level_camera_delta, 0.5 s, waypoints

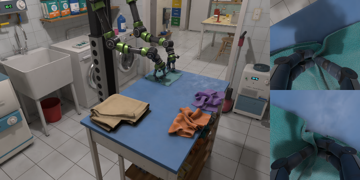R 176 756 1457, -4 100 0, -100 -4 8, 2, tips 0 -9 141, 12 11 144, -12 9 143. L 296 755 1616, -2 100 4, 42 4 -90, 0, tips 0 8 141, 12 -10 144, -12 -7 144. Base. Camera 1638, -2 51 86, 100 3 0

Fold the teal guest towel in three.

R483447510498499495498t500522488i500482491m500484492 L486448515494501496500t500478487i500520490m500516491 B500500500
